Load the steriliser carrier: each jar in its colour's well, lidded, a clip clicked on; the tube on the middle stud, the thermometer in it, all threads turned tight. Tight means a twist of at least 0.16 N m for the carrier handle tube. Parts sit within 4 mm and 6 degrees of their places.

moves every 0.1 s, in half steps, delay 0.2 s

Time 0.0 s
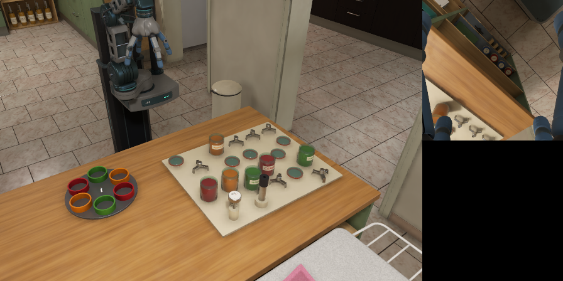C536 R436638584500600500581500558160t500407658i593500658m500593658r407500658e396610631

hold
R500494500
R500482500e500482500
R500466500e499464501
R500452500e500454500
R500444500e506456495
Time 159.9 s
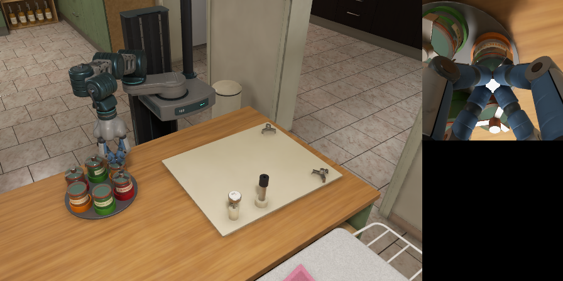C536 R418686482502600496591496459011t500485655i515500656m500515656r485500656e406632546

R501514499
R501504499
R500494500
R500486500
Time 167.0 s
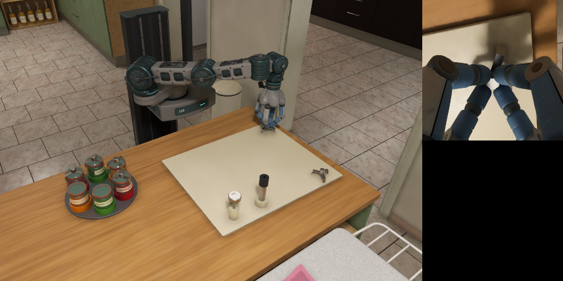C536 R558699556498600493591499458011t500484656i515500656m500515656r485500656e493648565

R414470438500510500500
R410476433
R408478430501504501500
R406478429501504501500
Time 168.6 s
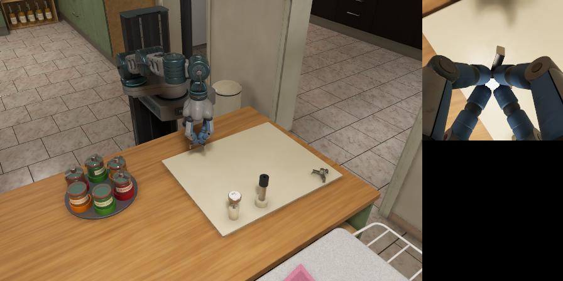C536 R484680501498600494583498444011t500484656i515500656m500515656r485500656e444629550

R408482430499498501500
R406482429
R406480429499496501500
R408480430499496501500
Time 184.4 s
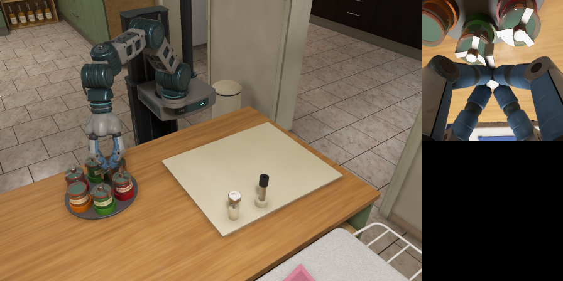C536 R417670455502595470590485459011t500485656i515500656m500515656r485500656e442601541

R417536487499506501500
R451542491499504501500
R482534495
R494518500
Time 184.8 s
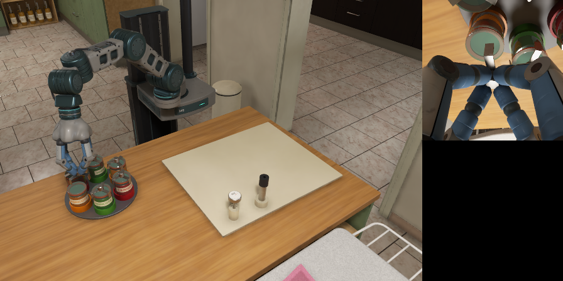C536 R396674451501595470588485454011t500485656i515500656m500515656r485500656e427609535

R500504500
hold
Rt500517490i472499481r528499481
hold
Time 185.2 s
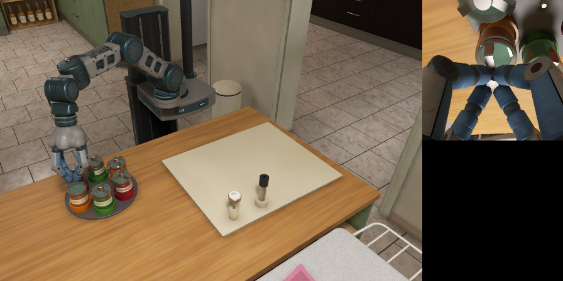C536 R393679451500595469587485453011t500485656i515500656m500515656r485500656e426610534

hold
R499508501
R497516500
R499526499
R500530500
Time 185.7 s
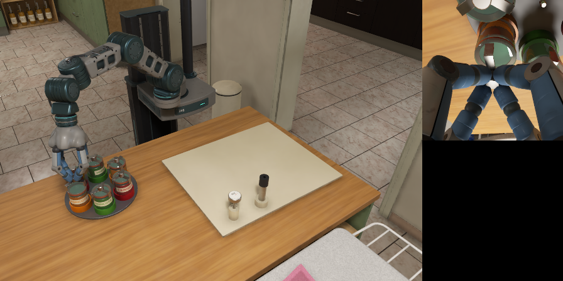C536 R393679451500595469587485454011t500485656i515500656m500515656r485500656e426610534

R501530501
R499524501
R499522501
R500524500
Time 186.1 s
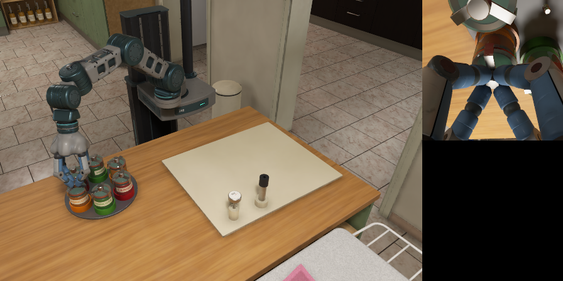C536 R393685451500595469587485454011t500485656i515500656m500515656r485500656e426612533

R500526500
R500528500
hold
hold
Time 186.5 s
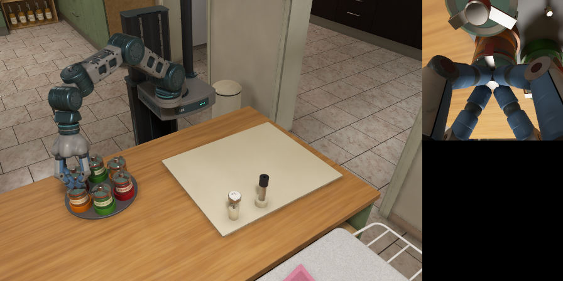C536 R393686451500595468587485454011t500485655i514500656m500515656r485500656e427611533

R499516499
R499504499
R499494499
R500486500
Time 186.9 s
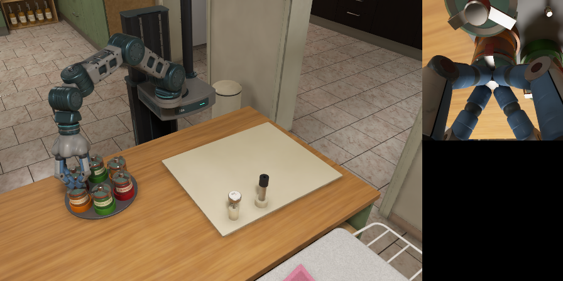C536 R393686451500595468587485454011t500485655i514500656m500515656r485500656e427612533

R500486500
hold
hold
R499496501t500518490i471500481r528500482
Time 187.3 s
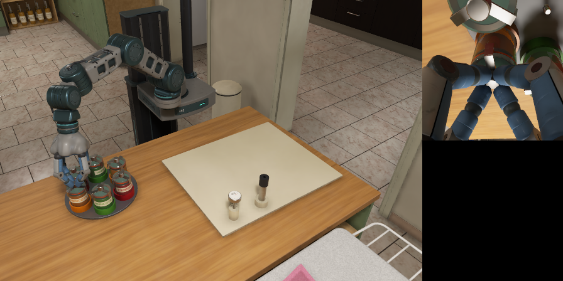C536 R393685451500595469587485454011t500485655i514500656m500515656r485500656e426611533

hold
R499504501
R500516500
R501526501
R501530501
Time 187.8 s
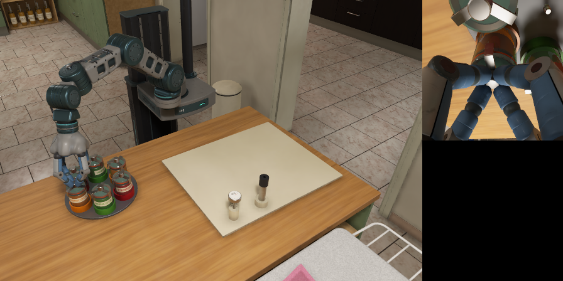C536 R393685451500595469587485454011t500485656i515500656m500515656r485500656e426611533

R501536499
R500538497
R500540497
hold
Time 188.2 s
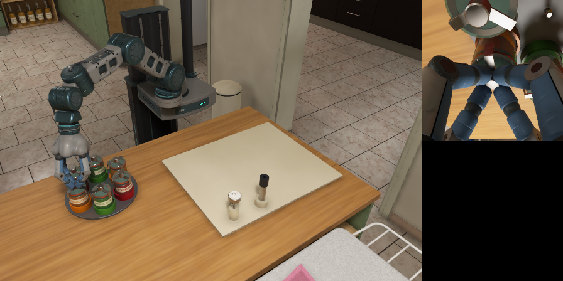C536 R393686451499595467587485454011t500485656i514500656m500515656r485500656e426611533

hold
R500522497
R500506497
R500494497
R501486499
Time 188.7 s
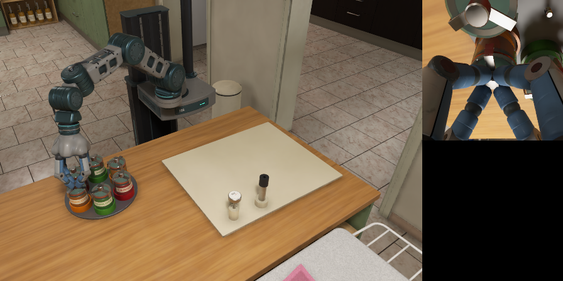C536 R393686451500595468587485454011t500485656i514500656m500515656r485500656e427611533

R500486500
hold
hold
R501496501
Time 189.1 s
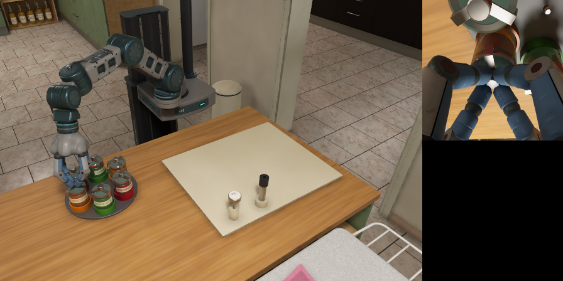C536 R393685451500595469587485453011t500485656i515500656m500515656r485500656e426611533

hold
R501500501
R500508500
R500512500t500509495i484500491m500485492r515500492
R499508501t500499500i501500500m500500499r501500500
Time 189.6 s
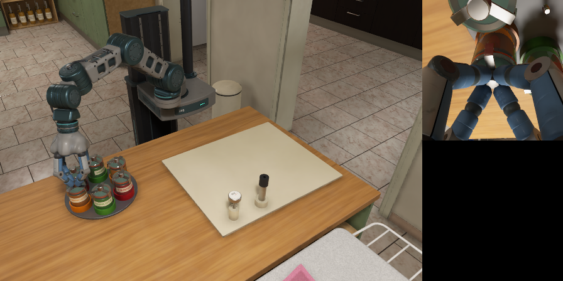C536 R393684451500595469587485453011t500485656i515500656m500515656r485500656e426611533

Rt500498500i502500500m500502500r498500500
Rt500496500i504500500m500504500r496500500
Rt500492500i509500500m500508500r491500500
Rt500491501i511500501m500509501r490500501
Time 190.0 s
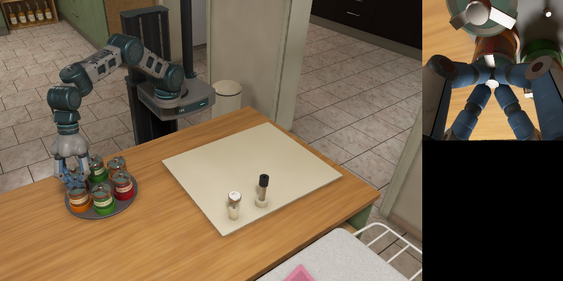C536 R393686451500595469587485453015t500483656i516500657m500517656r484500656e426611533

Rt500494501i512500501r493500501
R501500499i512500502
R504486499t500499501i511500503
R514472501500498500500t500493501i516500503m500507501r493500501
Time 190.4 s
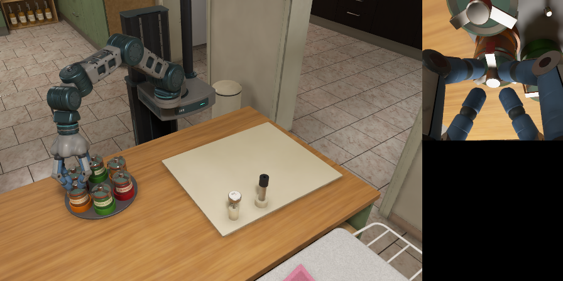C536 R393686451500595469587485453032t500474657i522500655m500525657r475500657e426612533

R544464503500494500500i509500501
R579466503500490500500t500495500i501500500
R602474501501492499500
R610482501i496500500
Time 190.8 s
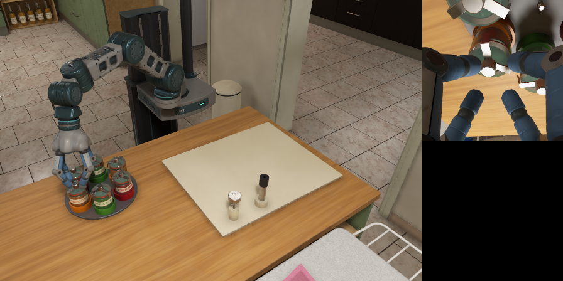C536 R397681451501595469588485455043t500468658i537500658m500531658r469500658e428609534

R612486503503500497500
R616488504
R616492504503500497500
R615494503
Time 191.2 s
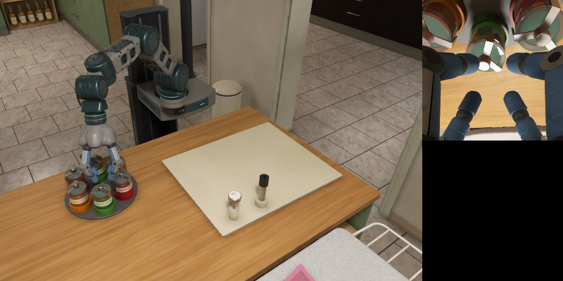C536 R416677451502595469589484458047t500467658i534500658m500533658r467500658e442604537

R613492501503500497500e563496509
R615492503
R615492503501500499500
R615492503501498499500
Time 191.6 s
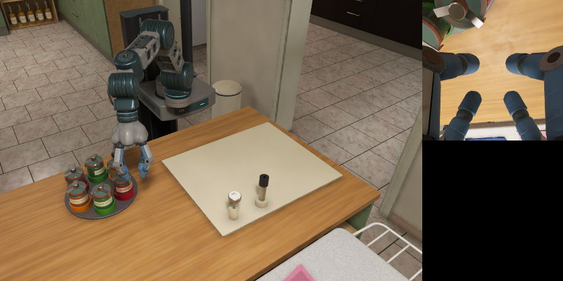C536 R443675452504596471589483457047t500467658i533500658m500533658r467500658e455601540

R613494504503500497500
R616494504
R615492503501500499500
R615492503
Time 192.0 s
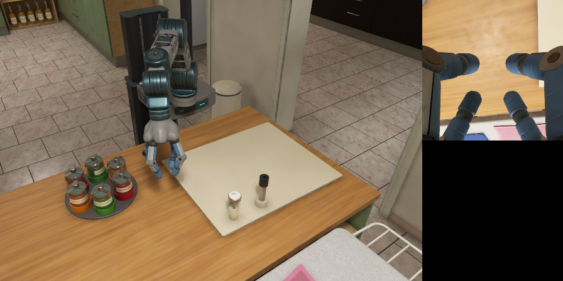C536 R463674452505596472589483458047t500467658i533500658m500533658r467500658e467600542

R615494503501500499500
R615494503500500497500
R615492503
R613494504
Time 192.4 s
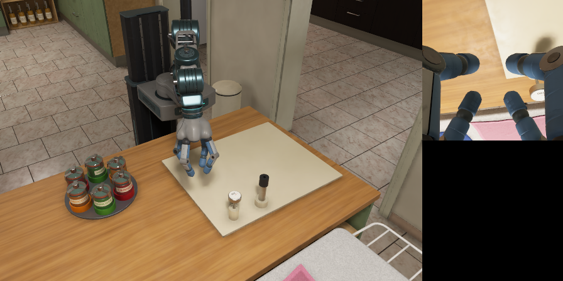C536 R487672453506596473589483457047t500467658i533500658m500533658r467500658e478602542

R615494503501502499500
R615496503
R609498502500502497500
R603502502499502499500
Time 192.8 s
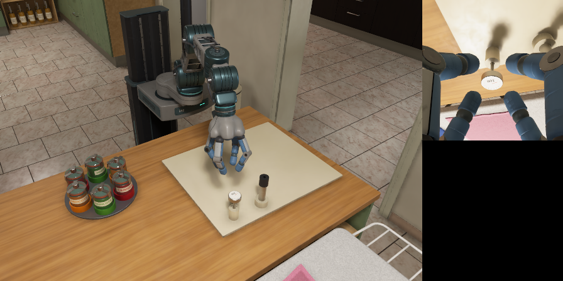C536 R514671454507596474588482456047t500467658i533500658m500533658r467500658e489606540

R581508501499500499500
R557512502499496499500
R527508500
hold
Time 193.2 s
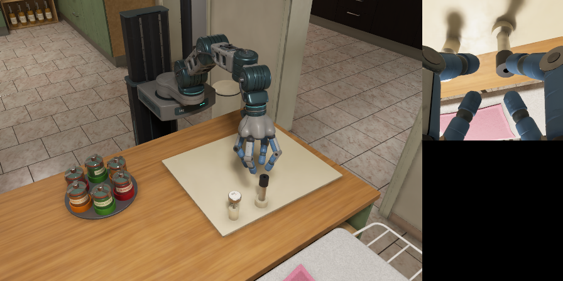C536 R533671454507596474587481455047t500467658i533500658m500533658r467500658e501614537

R501500499500500500500
hold
hold
hold
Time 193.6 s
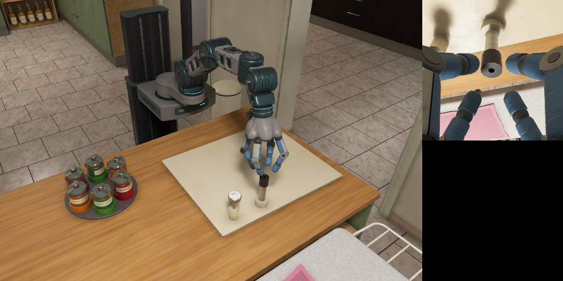C536 R539672454508596474588480457047t500467658i533500658m500533658r467500658e502615537

R500506494
R500514489
R502526487
R502536493
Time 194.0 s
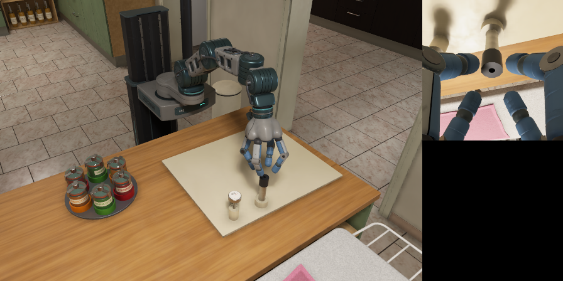C536 R539673454508596474588481457047t500467658i533500658m500533658r467500658e503616536

R500538497
R500534500t500506500i493500500m500493500r507500500
R499526501t500512500i487500500m500487500r513500500
R500516500t500512500i488500500
